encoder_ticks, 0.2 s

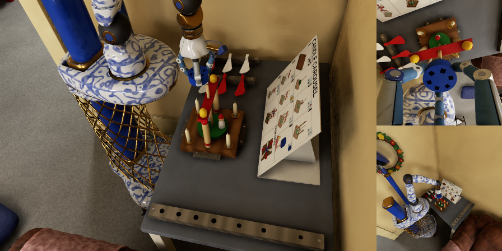R joints -18 4 -23 123 2 55 111, 396 -22 1059, -1 1 -100, -46 -89 0, 57, tips 0 -35 146, 33 18 146, -32 19 146. Torso joints 578. Base. Camera 839 -630 1694, -43 49 -75, 84 52 -14
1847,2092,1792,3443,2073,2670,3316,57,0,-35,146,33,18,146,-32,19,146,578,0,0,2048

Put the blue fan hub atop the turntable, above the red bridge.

1848,2096,1792,3440,2074,2670,3315,42,0,-20,141,13,6,139,-12,8,139,578,0,0,2048
